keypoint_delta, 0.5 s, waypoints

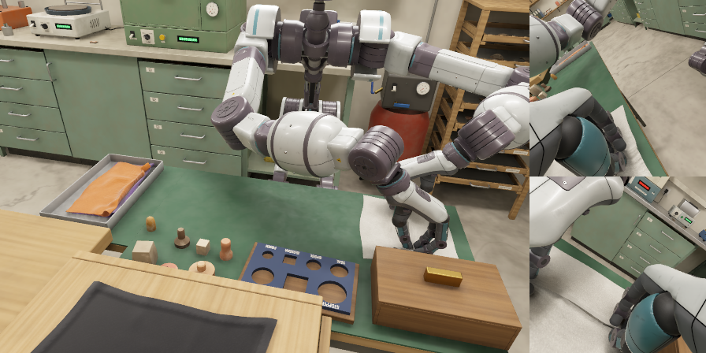R 341 556 625, 1 100 -1, 97 -1 -24, 1, tips 22 51 151, 30 73 153, 6 72 153. L 377 557 781, -1 100 0, 97 1 -23, 1, tips 22 -50 151, 30 -71 153, 6 -72 153. Camera 576, 1 53 85, 100 -3 0

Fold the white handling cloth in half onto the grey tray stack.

R500502500503499499494499501t501509497i500490497m500496499 L502501500495499500504500498t501491497i500507498m500504499
